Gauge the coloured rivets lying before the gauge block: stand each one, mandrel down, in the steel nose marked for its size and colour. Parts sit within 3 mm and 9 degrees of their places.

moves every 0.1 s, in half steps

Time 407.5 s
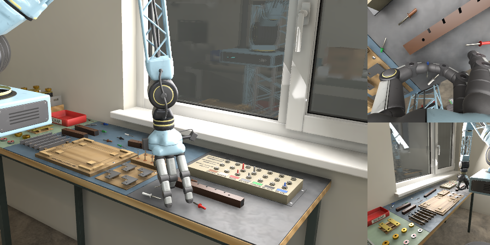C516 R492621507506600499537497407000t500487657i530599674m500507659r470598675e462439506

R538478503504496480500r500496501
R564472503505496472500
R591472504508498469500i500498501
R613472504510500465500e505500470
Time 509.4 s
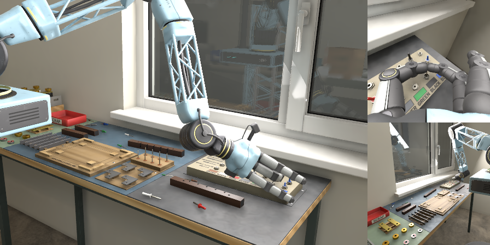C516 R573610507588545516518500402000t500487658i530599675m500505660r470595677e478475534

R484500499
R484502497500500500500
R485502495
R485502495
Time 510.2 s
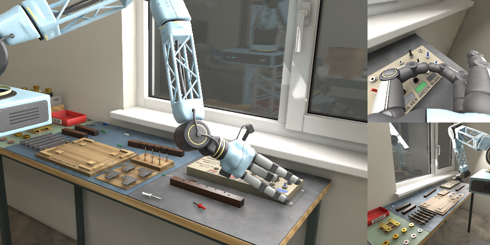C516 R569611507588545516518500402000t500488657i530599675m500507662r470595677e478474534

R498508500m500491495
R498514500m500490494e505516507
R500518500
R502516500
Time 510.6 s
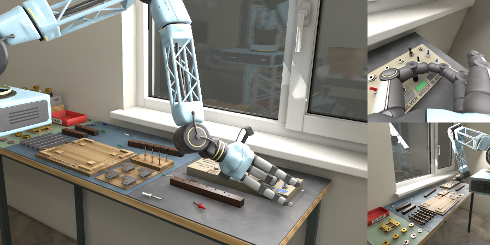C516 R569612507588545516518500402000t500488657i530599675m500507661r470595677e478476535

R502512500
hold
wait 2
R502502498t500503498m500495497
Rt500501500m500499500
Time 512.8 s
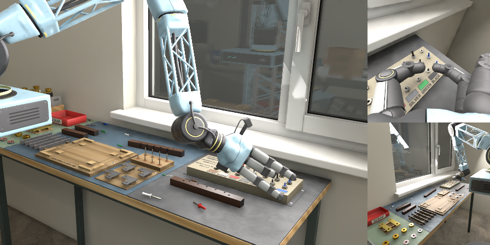C516 R566607508587548513515500401014t500480658i530621661m500518660r470624657e474468536

R434482561498512524500e431432545
R419486579497510528500i500503497r500502498e421426543
R407488591497506530500e415426542
R400492596499504530500i500503497e414430536
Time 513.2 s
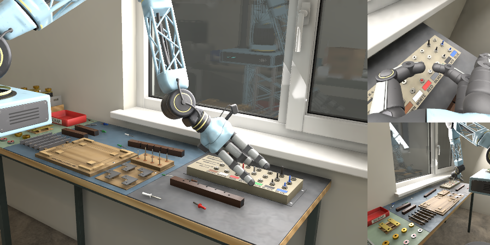C516 R551604523578562507509501400015t500480658i530619662m500518660r470622659e459455544

R397492597498502532500i500503497e415434530
R397494597498498532500i500506494e421440522
R395494597499496530500i500507494
R397496597499494530500
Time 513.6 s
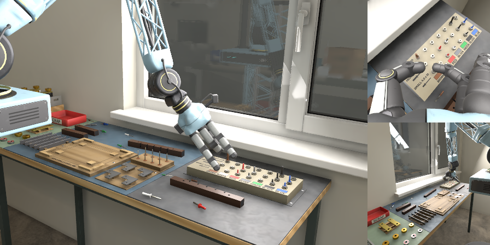C516 R530603542564577507509502400015t500480658i530619662m500518660r470623658e443443550

R398496595499494530500i500505496
R397498597499492530500i500503498
R397498597499490528500
R399498598499490530500
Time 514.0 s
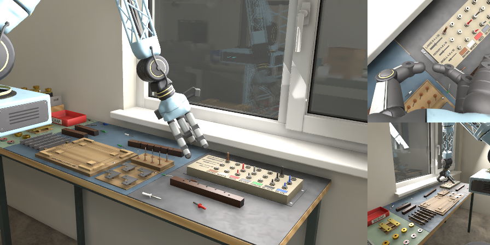C516 R511603559549587508512503401015t500480658i530625657m500518660r470623658e431435551

R399498598501490531500
R399500598501488531500
R397502597501486531500
R397502597500486533500e502494486
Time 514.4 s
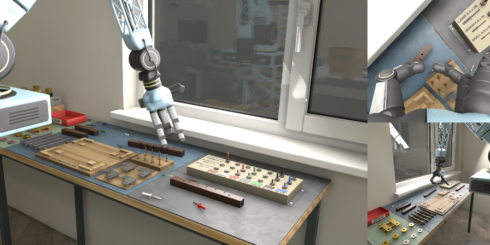C516 R487603581528595511520506402015t500480658i530624658m500518660r470623658e425432551

R399502598500488533500e513500486
R400502596500488533500e522506490
R399502598500488535500e531512495
R399504598502486537500
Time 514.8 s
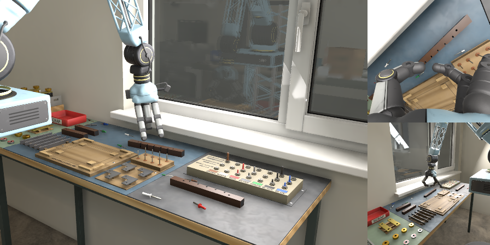C516 R466603600506599512526510404015t500480658i530624658m500518660r470623658e427433551

R399506598502486537500
R400508596501488539500
R397508597502488543500
R405512589504490547500e575566513
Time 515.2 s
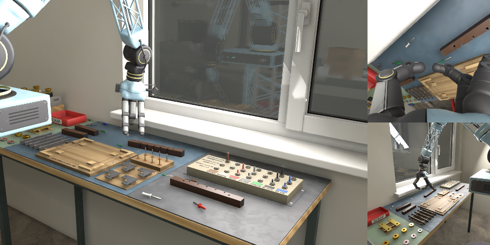C516 R445604619480597511531517406015t500480658i530624658m500518660r470623658e434440554

R417514577504494547500e583576513
R437514558502498543500e580574508
R461512536502500537500
R483508515502502525500
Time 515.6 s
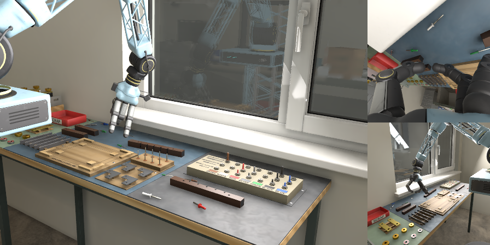C516 R430607631453588510527525407015t500480658i530624658m500518660r470623658e447453557

R497504504502502513500
hold
hold
hold
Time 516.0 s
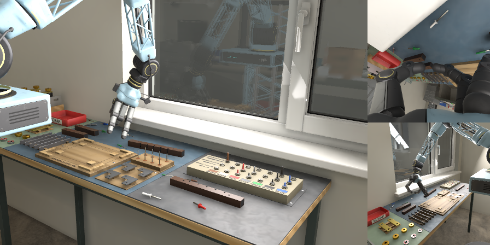C516 R430607632449585511525527407015t500480658i530624658m500518660r470623658e450456557

hold
R482508487
R466518476
R466524474
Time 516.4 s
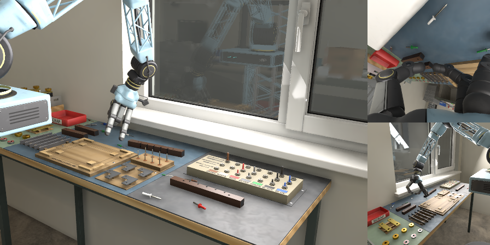C516 R426609630449585511525527407015t500480658i530624658m500518660r470623658e450455556

R483526479
R495526485
R496522487
R497516493
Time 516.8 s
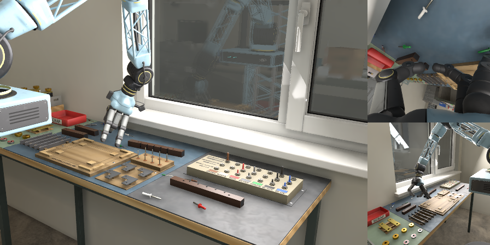C516 R424614626449585511525527407015t500480658i530624658m500518660r470623658e452458557

R499512496
hold
hold
hold
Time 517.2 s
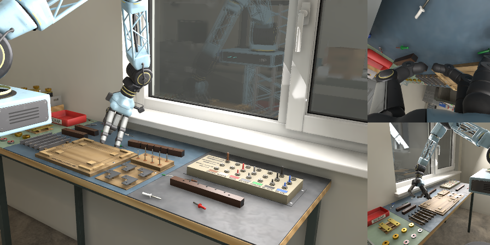C516 R424615626449585510525526407015t500480658i530624658m500518660r470623658e451458558

Ri500502498
hold
R500492498
R502476498i500501499
R511470504i500501498
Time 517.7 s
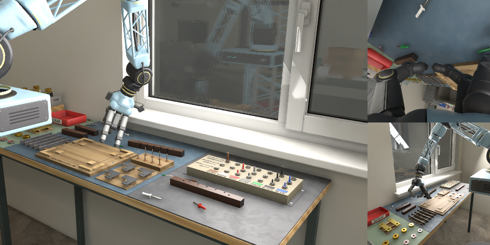C516 R424614625449585510525526407015t500480658i530624658m500518660r470623658e451457557

R529480509
R532500512i500503497
R521514508
R504518501
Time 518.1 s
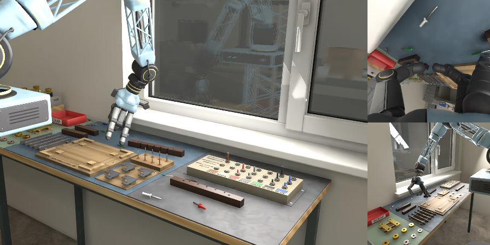C516 R429612627449585511525527407015t500480658i530621660m500518660r470623658e452457556

R500514500
R495506505i500503498
R484502511e499506504
R474502518i500499500
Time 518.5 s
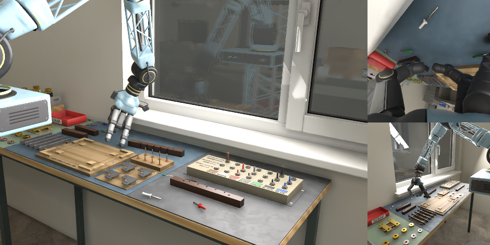C516 R428614628449585511525527407015t500480658i530625657m500518660r470623658e452459557

R473502517i500501499
R474500518
R475500516
R477500516i500499501
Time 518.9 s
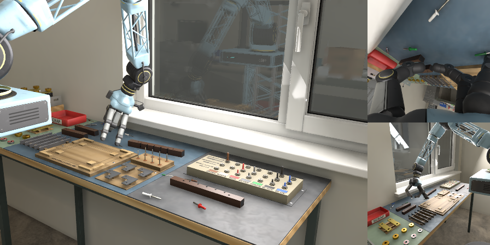C516 R422614632449585511525527407015t500480658i530626656m500518660r470623658e450459560

R475500516
R481498515
R491494506
R499488506
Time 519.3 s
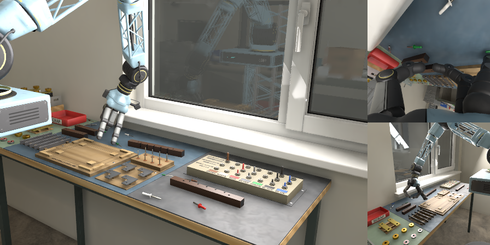C516 R419614634449585511525527407015t500480658i530625657m500518660r470623658e448459562

R503482509
R503476515
R503470519
R501474516
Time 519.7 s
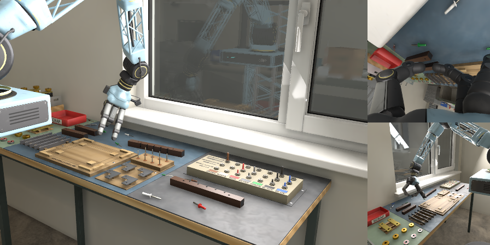C516 R419609637449585511525527407015t500480658i530625657m500518660r470623658e446457562

hold
hold
hold
hold
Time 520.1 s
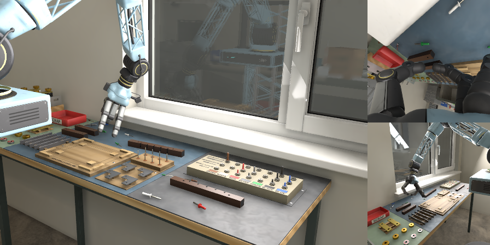C516 R419608638449585511525527407015t500480658i530625657m500518660r470623658e445456562

R502494500505492495500
R504490499508482487500
R509488494512472478500
R513492484515464472500
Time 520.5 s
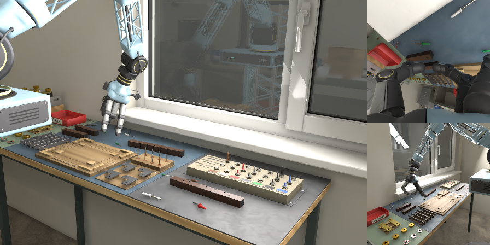C516 R420606637454588510537529412015t500480658i530625657m500518660r470623658e442453561

R519496473516458468500
R525500464516452466500
R528504458516448468500e474466487
R530508455514446468500e476470488
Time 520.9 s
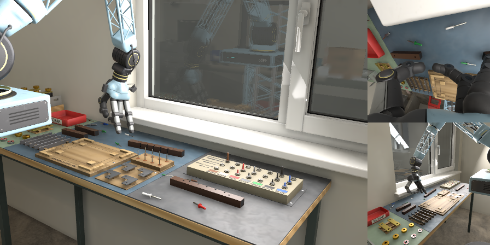C516 R425606631472595509569527433015t500480658i530625657m500518660r470623658e436445559

R533512449512446470500e475474490
R532514447509444471500e472476495
R532516445507444473500e474480497
R534518445505444472500e476482500
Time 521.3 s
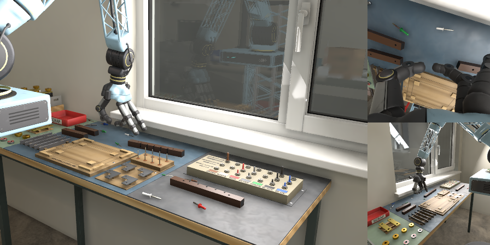C516 R432609620488599509593515467015t500480658i530625657m500518660r470623658e432441557

R530522444505442474500e477490504
R530524448504442476500
R524526456502446480500
R520524465501454484500
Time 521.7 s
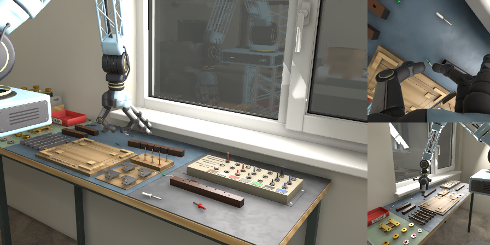C516 R439614610500600510600499507015t500480658i530625657m500518660r470623658e429439558

R512522478500464488500
R506516487499476492500
R501508496499488496500
hold
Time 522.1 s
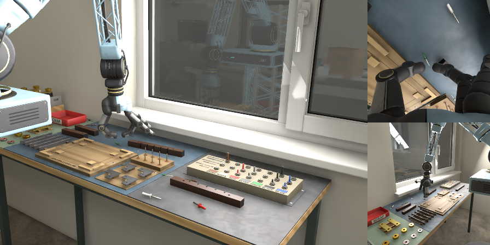C516 R440618607504599510596493526015t500480658i530625657m500518660r470623658e426440561

hold
R500500500500500500500
hold
R495506507500498500500
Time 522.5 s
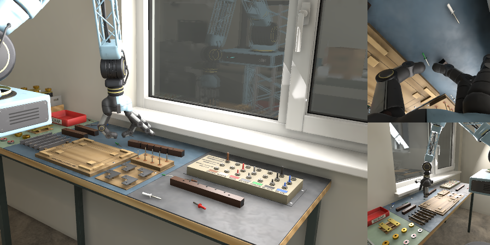C516 R441618607505599510596493527015t500480658i530625657m500518660r470623658e426440561

R482516519500496500500
R480526523500496500500
R487530514
R497526504
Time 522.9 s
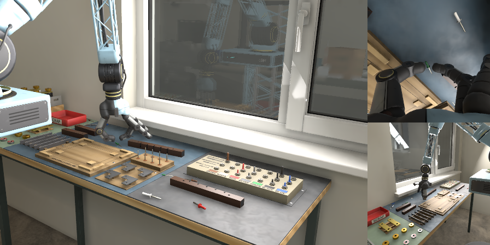C516 R438623611504599510596493529015t500480658i530625657m500518660r470623658e424444566

R500522498
R500518500
R500514500
R500510500
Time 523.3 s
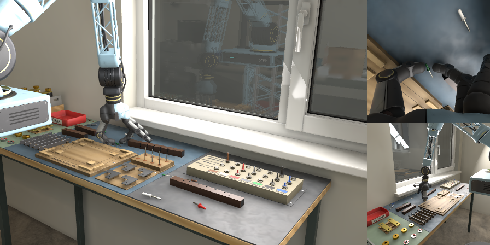C516 R437626611504599510596493529014t500481657i530625657m500518660r470623658e425447569

hold
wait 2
Rt500502501m500496500r500501499
R502506498t500503501m500495500
R502504498m500495500
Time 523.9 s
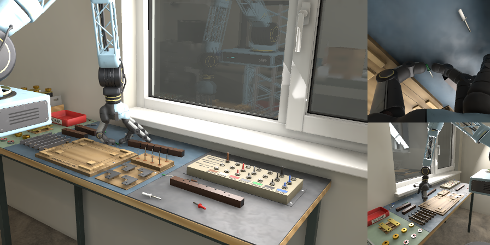C516 R437626611504599510596493529010t500482657i530625657m500515660r470623659e425447569

R502502498t500503501m500495500r500502498
Rt500503501m500495500
Rt500503501m500495500
Rt500503501m500496500
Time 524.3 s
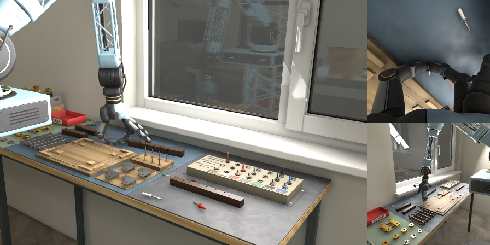C516 R438626610504599510596493529001t500485657i530625657m500509660r470622660e425447569

Rt500504501
Rt500499500m500499499
Rt500501499i500498502m500496497r500502498
Ri500493506m500494497r500499501
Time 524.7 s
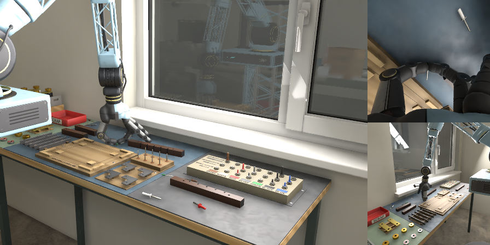C516 R438626611504599510596493529000t500487657i530624657m500508660r470621660e425447569

Ri500493506m500495498r500497503
R500496500t500502499i500492506r500496503
R500488500t500503499i500492506m500494497r500495504
R500478500t500504498i500492506m500493496r500494505
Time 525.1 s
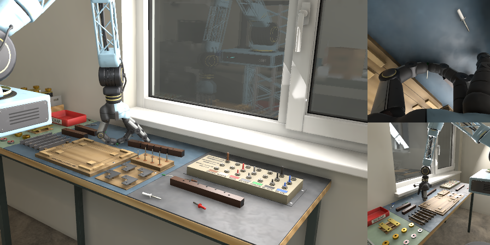C516 R438625611504599510596493528000t500486657i530615665m500507660r470617664e424446568

R500472498i500492505r500492506
R500480500i500492505r500494504
R500492500i500492505
R500500500i500492505r500499500
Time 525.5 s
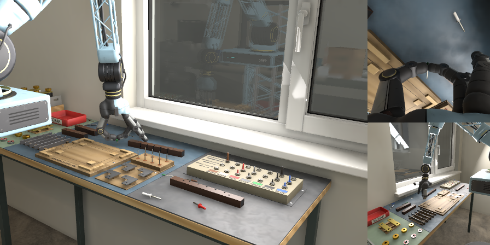C516 R438621611504599510596493529000t500486657i530605671m500507660r470606671e424444566

hold
hold
R512480492502502498500
R526462482505506497500
